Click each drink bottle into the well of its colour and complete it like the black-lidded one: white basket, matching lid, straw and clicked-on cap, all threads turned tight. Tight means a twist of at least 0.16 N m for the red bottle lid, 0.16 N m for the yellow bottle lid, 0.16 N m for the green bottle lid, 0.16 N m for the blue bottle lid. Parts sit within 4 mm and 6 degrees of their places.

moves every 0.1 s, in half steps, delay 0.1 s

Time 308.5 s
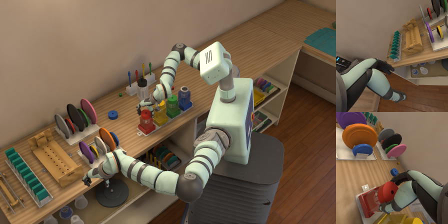C543 R470814582500600500403500523058t511503605i520574606m504574605e520763649 L430792457500600500599500484060t513497604i520425605m506424605e517739417

R503496503498402501500m501502500
R502498501498402501500t501500500
R501498502499402502500
R501496502499404502500
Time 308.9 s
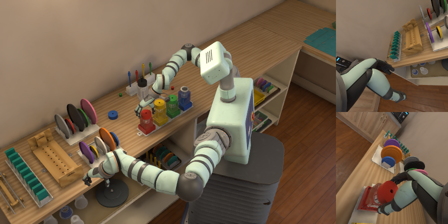C543 R471814582501600501413501451064t512501605i520577606m506578606e530768657 L430792457500600500599500484060t513497604i520425605m506424605e517739417

R501496502498404501500
R500496500500404500500
R502498499500406500500t500502500i500498500m500498500e469532472
R502498499498420501500t500505500i500496500m500495500
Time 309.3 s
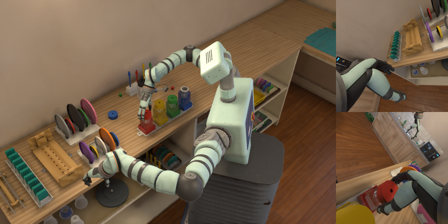C543 R470813582500600500467501406064t512501605i520577606m506578606e527772654 L430792458500600500599500484060t513497604i520425605m506424605e517739417

R502496499498440501500
R504496499501468502500t500505500i500496500m500495500
R504498501t500504500i500496500m500495500
Rt500504500i500496500m500495500
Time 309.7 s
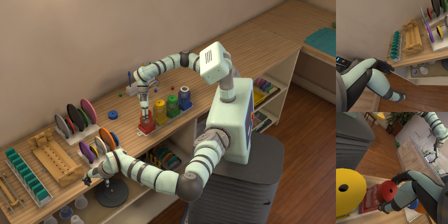C543 R470813582500600499503499400054t513506605i520572606m506572606e523774651 L430792457500600500599500484060t513497604i520425605m506424605e517739417

R502498501500504500500t500499500i500496500m500495500
R502498501500522500500t500504500i500499500m500498499
R502498501500546500500t501512500i500496500m500495499
R503498503500570500500t502520498i499493499m499492498
